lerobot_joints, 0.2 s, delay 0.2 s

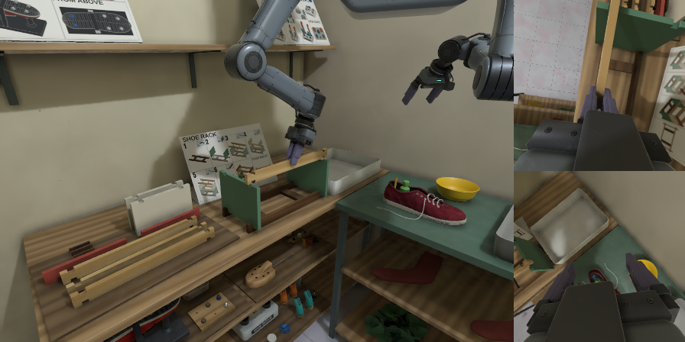R joints -29 -5 5 136 -59 -69 25, 329 -135 405, 49 28 -83, 50 -87 0, 94. L joints -37 28 -32 112 53 -97 136, 53 292 215, -40 23 -89, 51 86 -1, 14. Torso joints 779. Base. Camera -907 86 565, 88 31 -37, 32 -95 -3
{"right_j1.pos": -28.9, "right_j2.pos": -4.8, "right_j3.pos": 4.9, "right_j4.pos": 136.4, "right_j5.pos": -59.1, "right_j6.pos": -69.1, "right_j7.pos": 24.8, "right_grip.pos": 100, "left_j1.pos": -36.8, "left_j2.pos": 27.6, "left_j3.pos": -31.8, "left_j4.pos": 111.6, "left_j5.pos": 53.1, "left_j6.pos": -96.5, "left_j7.pos": 136.3, "left_grip.pos": 14, "t1.pos": 778.6, "forward.pos": 0.0, "left.pos": 0.0, "turn_left.pos": 0.0}

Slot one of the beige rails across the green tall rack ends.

{"right_j1.pos": -28.9, "right_j2.pos": -4.8, "right_j3.pos": 5.0, "right_j4.pos": 136.4, "right_j5.pos": -59.2, "right_j6.pos": -69.0, "right_j7.pos": 24.9, "right_grip.pos": 100, "left_j1.pos": -37.2, "left_j2.pos": 23.6, "left_j3.pos": -29.1, "left_j4.pos": 108.0, "left_j5.pos": 52.7, "left_j6.pos": -93.0, "left_j7.pos": 132.9, "left_grip.pos": 0, "t1.pos": 778.7, "forward.pos": -0.2, "left.pos": 0.0, "turn_left.pos": 0.0}
